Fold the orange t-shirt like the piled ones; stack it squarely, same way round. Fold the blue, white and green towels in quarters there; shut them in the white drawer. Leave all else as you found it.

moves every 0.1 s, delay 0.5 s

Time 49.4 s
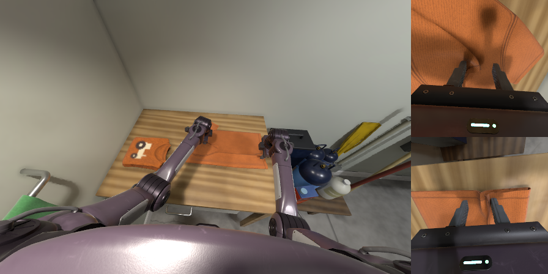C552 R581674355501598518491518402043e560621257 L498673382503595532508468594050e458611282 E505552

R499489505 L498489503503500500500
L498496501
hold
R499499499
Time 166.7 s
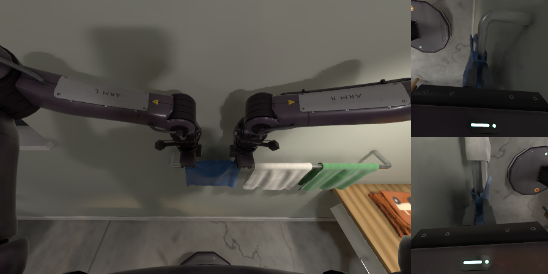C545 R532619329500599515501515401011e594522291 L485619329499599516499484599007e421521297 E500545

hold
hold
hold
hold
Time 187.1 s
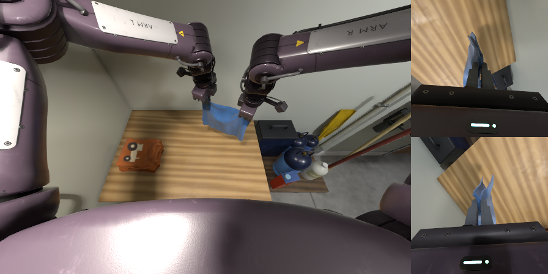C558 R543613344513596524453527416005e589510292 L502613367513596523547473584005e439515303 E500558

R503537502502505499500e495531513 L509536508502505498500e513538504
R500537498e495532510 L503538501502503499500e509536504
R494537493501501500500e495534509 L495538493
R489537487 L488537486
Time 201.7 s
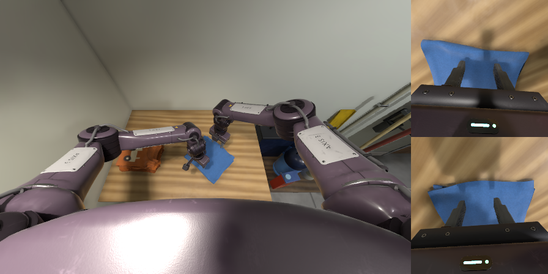C558 R518685352497600495576500435054e560573308 L492685321503600504424500565054e424588297 E500558

hold
hold
hold
hold
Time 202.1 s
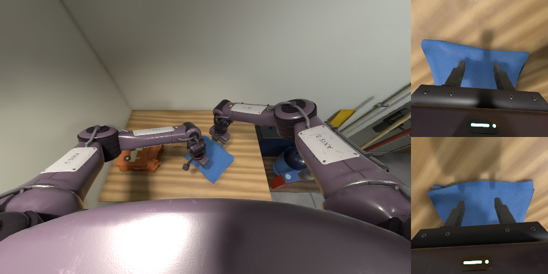C558 R518685352496600496576500435057e560573308 L492685321503600504424500565054e423588297 E500558

R501498498
hold
R501499499
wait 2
R501508497 L500508498
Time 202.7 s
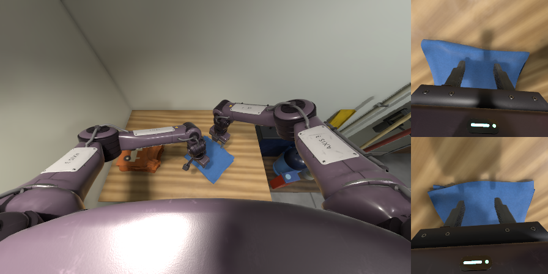C558 R518685352497600496576500435057e560573308 L492685321503600504424500565054e424588297 E500558

R502516496501500499500 L501516498
R502517495501501499500 L502518498500501500500
R502515496 L502516498500501501500
R502514497 L501514497
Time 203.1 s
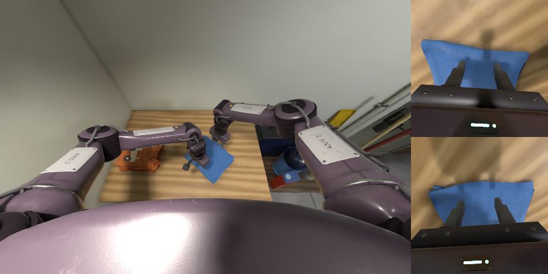C558 R518685352497600496576500435057e560573308 L492685321503600504424500565054e424588297 E500558

R501512497 L501512498
R501510497501501500500 L501510499500501500500
R501508496 L501508499
R501504498501500500497 L500504499
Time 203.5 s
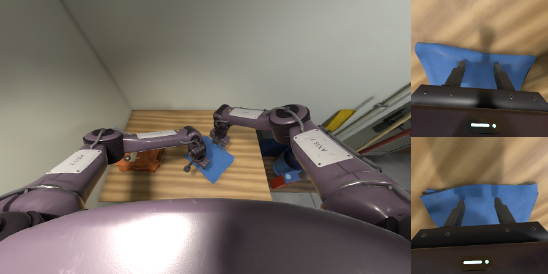C558 R519692351497600497576500435057e558576307 L492692321503600504424500565054e426590296 E500558

hold
hold
hold
L500503498
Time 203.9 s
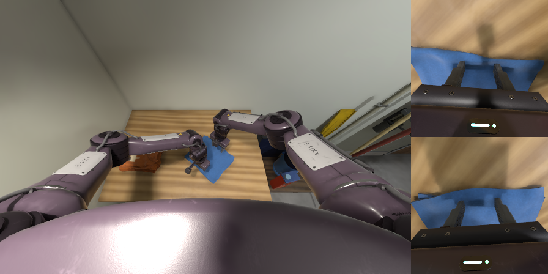C558 R519697351497600497575500434057e556580305 L493697321502600503425500566054e429593296 E500558

hold
L500503498499500500503
L500503499499500500503
L500503499500500500503
R501501498499500500492 L500503498500500500492
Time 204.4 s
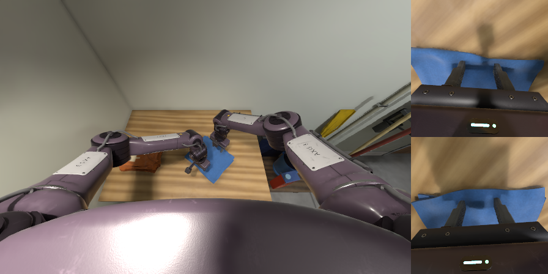C558 R519698351497600498575501434054e555581305 L493698321502600503425499566054e429593296 E500558

L500503498500500500490
hold
hold
hold
hold
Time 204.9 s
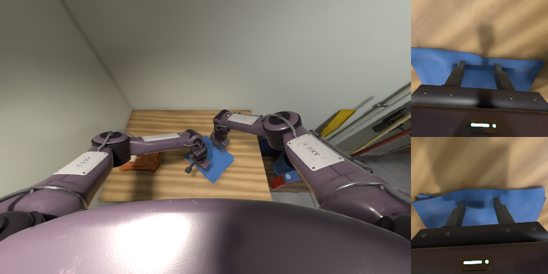C558 R519698351497600498575501434054e555581306 L493697321502600503425500566056e429593296 E500558

R501501498500500499493 L499503499500500500494
hold
hold
hold
R501501497500500500493 L499503498500500500491
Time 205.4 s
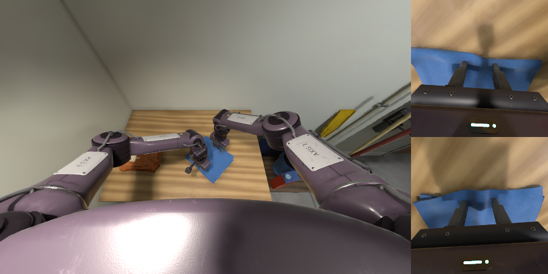C558 R519698351497600497575500434046e555581305 L493698321502600503425500566046e429593296 E500558

hold
hold
hold
R501501498500500500493 L499503498500500500494
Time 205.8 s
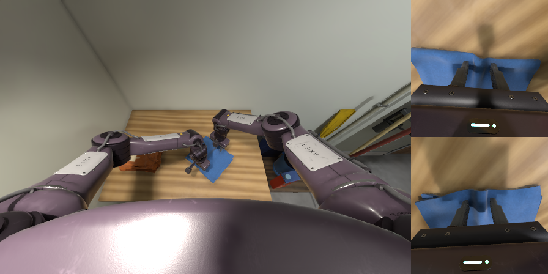C558 R519698351498600497575500434040e554581305 L493698321502600503425500566041e429593296 E500558

hold
hold
hold
R501502498500500500492 L499503498500499500490
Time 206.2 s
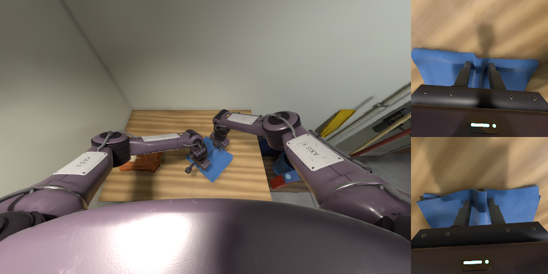C558 R519698351498600498575500434033e555581305 L493697321502600503425500566032e429593296 E500558

L499503498500499500490
hold
hold
hold
hold
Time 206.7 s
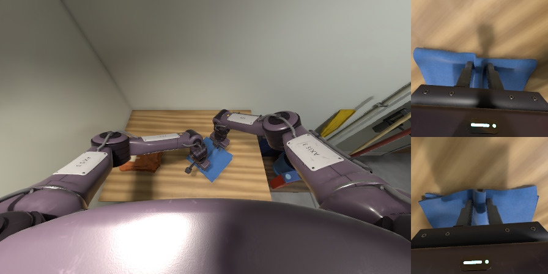C558 R519698351498600498575500434026e555581305 L493697321502600503425500566027e429593296 E500558

R500499499500500500503 L500500499500500500503
hold
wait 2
R501500498500500500503
R501501498500500500490 L500501499500500500493
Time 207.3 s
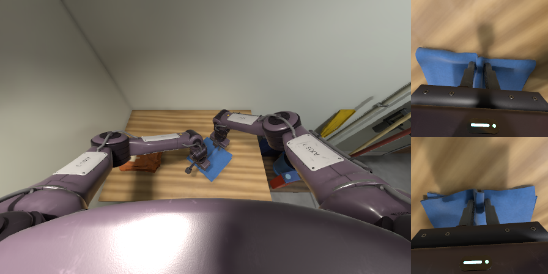C558 R519698351498600498575500434019e555581305 L493697321502600504425500566022e429593296 E500558

R501502498500500500490 L500502499
R501503498500500500490 L500503499
L500503499500500500504
hold
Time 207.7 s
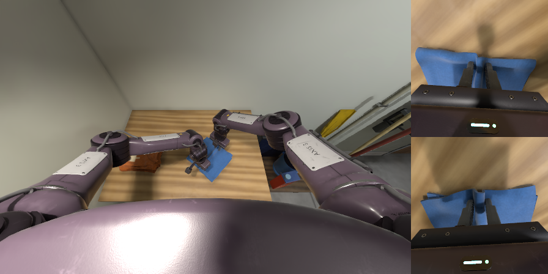C558 R519697351498600498575500434022e555581305 L493697321502600503425500566022e429593296 E500558

R501502498500500500495 L499503499500500500490
L499503499500500500492
hold
hold
hold
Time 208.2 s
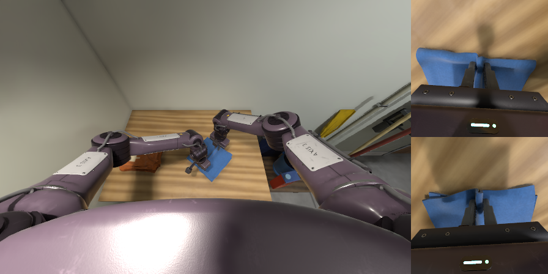C558 R519698352497600498575501434013e555581305 L493697321503600503425500566016e429593296 E500558

hold
R501502498500500500495 L499503499500499500495
R501502498500500500495 L499503499500499500495
R501502498500500500495
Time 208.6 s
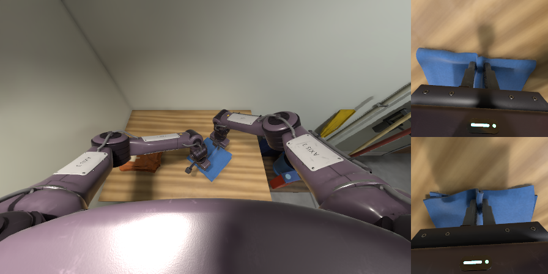C558 R519698352497600498575501434010e555581305 L493697321503600503425500566012e429593296 E500558

hold
hold
hold
hold
hold
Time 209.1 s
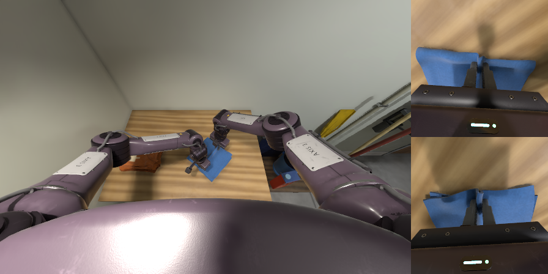C558 R519698352497600498575501434010e555581305 L493697322503600503424500566010e429593296 E500558

hold
hold
hold
hold
hold
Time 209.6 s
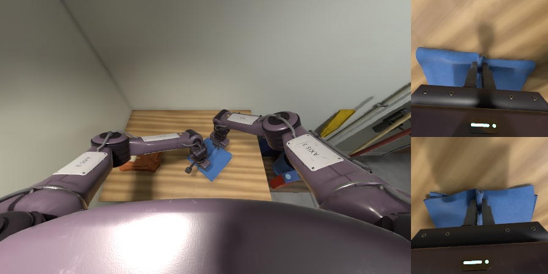C558 R519698352497600498575501434008e555581305 L493697322503600503424500565009e429593296 E500558

hold
R501494498 L500495498
R501485498499499500500 L500487499
R502479498 L500481499
R501475498 L499476498
R500473497 L500473498
R501471497 L500472499500500501500
R502468498501501500500 L500468499500501502500
R503465498502502501500 L500465500501502502500e500483510
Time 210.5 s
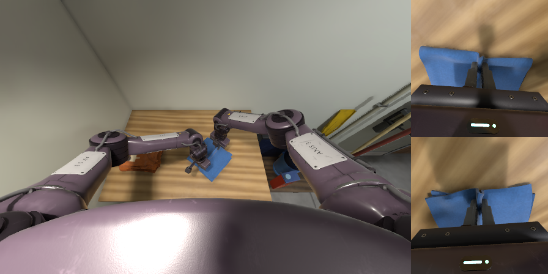C558 R519695351497600497576500435008e557579306 L493695321503600503424500565008e428592296 E500558

R504465497502504503500 L500465501502503502500e502475514
R505468496502505503500 L500468501502505503500e505470516
R507477496502506503500 L500477501503506504500e508476513
R507486496503507503500 L500486502503507504500e508484509
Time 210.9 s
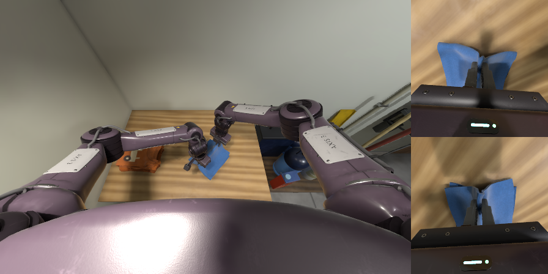C558 R519683351497600497576500435008e564572308 L493684321502600504424500565008e425589297 E500558

R507491495503508503500 L501492503502508503500e509485508
R508493495503509502500 L501494503502509503500e509480509
R510495494503509502500 L501495504503510503500e510481508
R511496493503511502500 L502496505503510502500e509482507
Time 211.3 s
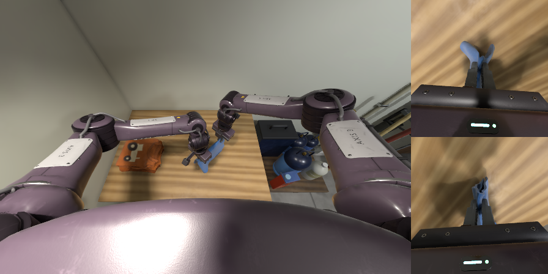C558 R521669350494600501572505431008e576563308 L493669322500600506428496569008e424579303 E500558

R512497492503512502500 L503496506503512502500e507486505
R512497491503513502500 L503496506503513502500
R513496491503513502500 L504497507503513502500
R513497491503514502500 L504497507503514502500
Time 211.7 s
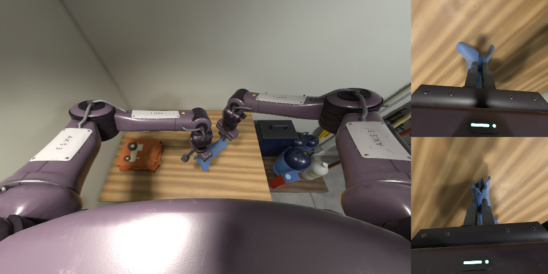C558 R524664348491599506563511423008e585561305 L493664323496599510437489577008e428571307 E500558

R513498490503515501500 L505497508503514501500
R512498490503514501500e511499492 L505498508503514501500
R512498490502514501500 L505499509503515501500
R512499490502514500500 L506499509503514500500
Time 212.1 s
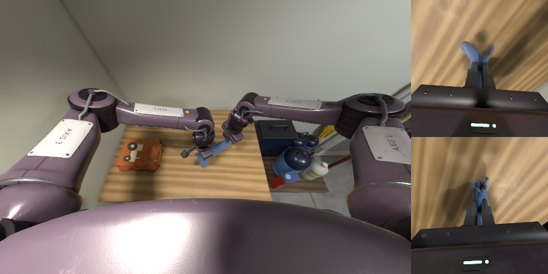C558 R529662345489599513548516414008e593562300 L495662326495599516452484586008e431565309 E500558

R510500490503514500500 L507499508502513500500
R509499491502513500500 L507499507502513501500
R508499492502511500500 L506498506502512500500
R507499492502510500500 L505499506502510500500
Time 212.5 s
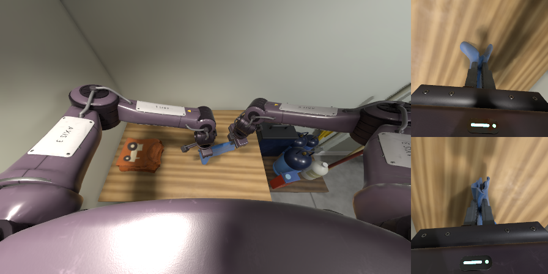C558 R536661341491598520526522406008e602561294 L497662331497598521474479594008e433562310 E500558

R503499495501506500500 L502499503502506500500
R500499498
L498499499500500500500
hold
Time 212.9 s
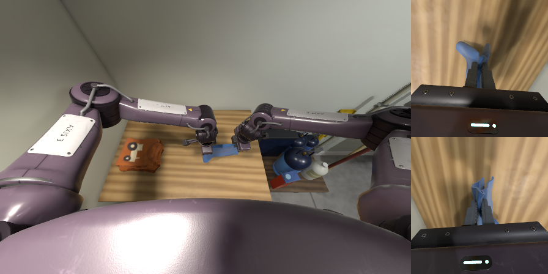C558 R540661338494597524509524403008e605562292 L501661335501597524491476597008e434561310 E500558

hold
R500499499500501500500
hold
hold
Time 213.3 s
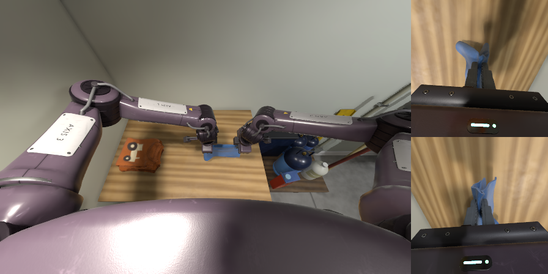C558 R542661336496596526500526403008e607563290 L502661336503596526500474596008e434560310 E500558

hold
hold
hold
hold
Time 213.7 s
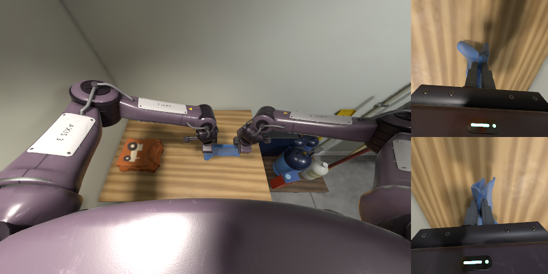C558 R542661336496597526500526403008e607563290 L502661337503597526500474597008e434560310 E500558

hold
hold
hold
hold
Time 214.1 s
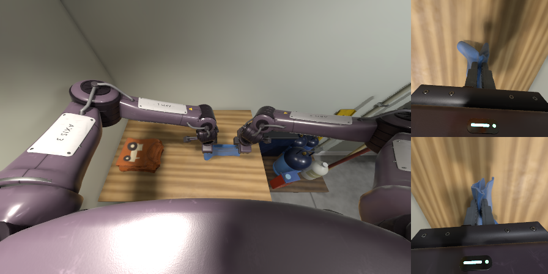C558 R542661336496597526500526403008e607563290 L502661336503597526500474597008e434560310 E500558

hold
hold
hold
hold
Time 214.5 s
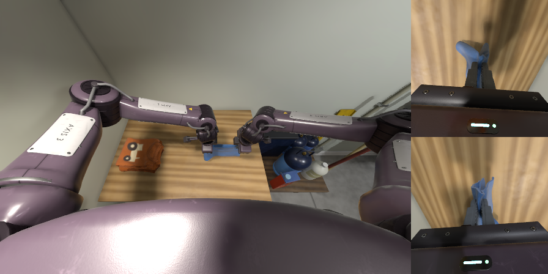C558 R542661336496597526500526403008e607563290 L502661336503597526500474597008e434560310 E500558

hold
hold
hold
hold
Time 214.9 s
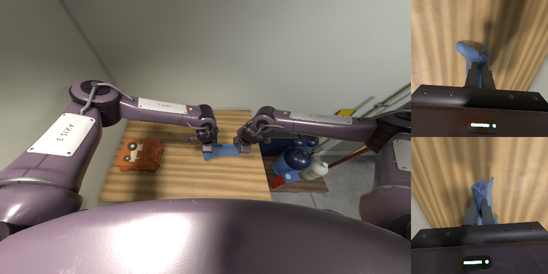C558 R542661336496597526500526403008e607563290 L502661336503597526500474597008e434560310 E500558

hold
hold
hold
hold
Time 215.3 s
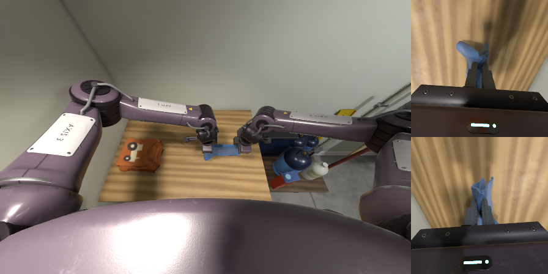C558 R542661336496597526500526403008e607563290 L502661336503597526500474597008e434560310 E500558

hold
hold
hold
B497497500
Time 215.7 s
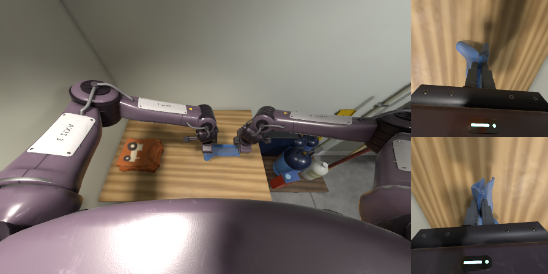C558 R542661336496597526500526403008e607563290 L502661336503597526500474597008e434560310 E500558

B488489499
B477479499
B467470499
B461464498
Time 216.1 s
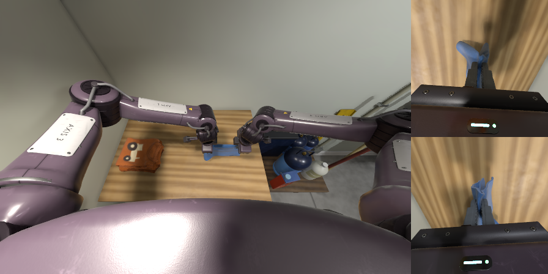C558 R542661336496597526500526403008e607563290 L502661336503597526500474597008e434560310 E500558

B458462497
B460464498
B466470499
B476478499
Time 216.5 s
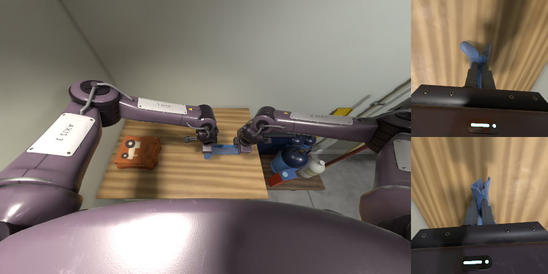C559 R543661334497597525500525403008e608563289 L503662335504597525500475597008e435560309 E500558

B487488499
hold
hold
hold
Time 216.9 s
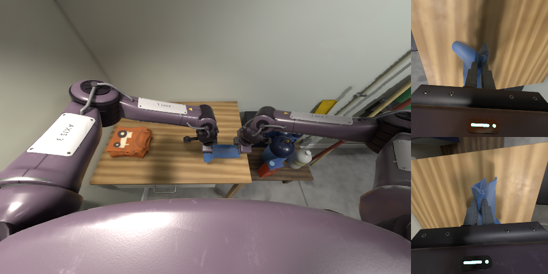C558 R541661337496596526500526404008e603563294 L502661337503596526500474596008e430560314 E500558

hold
hold
hold
hold
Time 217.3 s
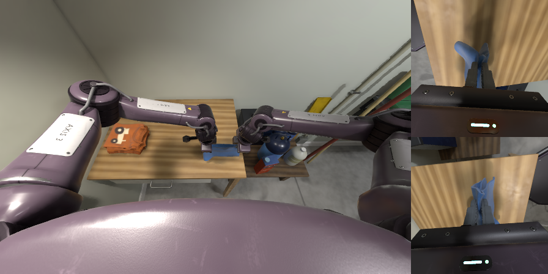C558 R541661337496597526500526403008e605563292 L501661338503597526500474597008e433560311 E500558

hold
hold
hold
L500499498
